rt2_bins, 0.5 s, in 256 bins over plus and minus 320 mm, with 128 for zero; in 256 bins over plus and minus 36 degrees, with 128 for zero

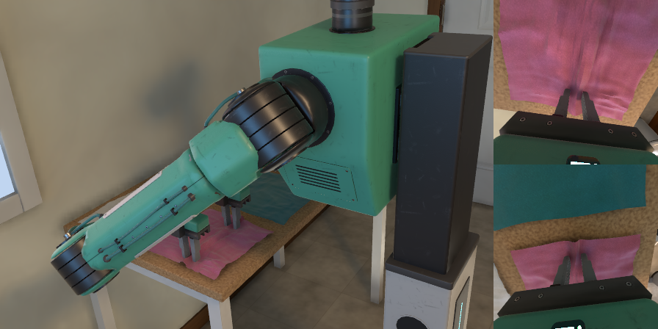R 453 -87 13, 0 0 -100, -100 0 0, 22. L 453 86 13, 0 1 -100, -100 -1 0, 24. Base. Camera -359 859 779, 56 -71 -43, -81 -59 -8

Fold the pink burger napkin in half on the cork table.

0 128 128 128 128 128 128 222 128 128 128 128 127 128 222 128 128 128
